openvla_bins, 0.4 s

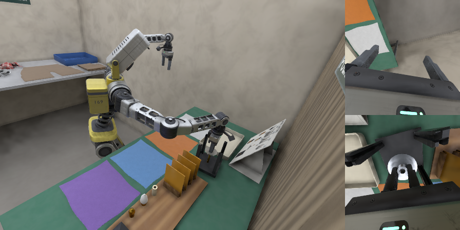R 229 199 1000, -13 86 50, -48 39 -79, 23. L -52 -386 1355, -13 86 50, -41 -50 76, 110. Base. Camera 1596, 13 -86 -50

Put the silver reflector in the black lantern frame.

128 131 130 128 128 128 39 128 128 128 128 128 128 255 128 128 128
